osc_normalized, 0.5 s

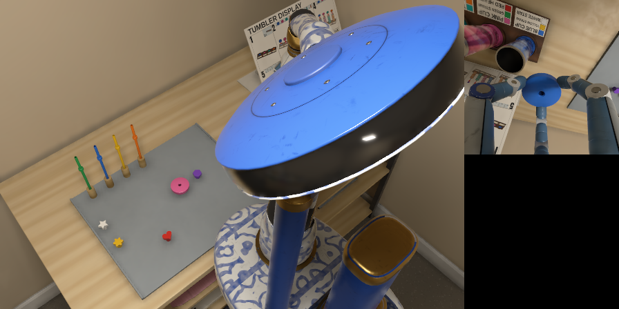R 409 -347 1078, 8 -2 -100, 22 98 0, 50, tips 0 -33 146, 28 17 146, -29 16 146. Base. Camera -295 452 2084, 48 -38 -79, -64 -77 -2

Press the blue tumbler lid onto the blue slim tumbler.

[-0.054, -0.384, 0.005, 0.000, 0.010, 0.004, 0.50, 0.000, 0.000, 0.000, 0.008, -0.009, 0.000, 0.000, 0.000, 0.000, 0.000, 0.000, 0.000]
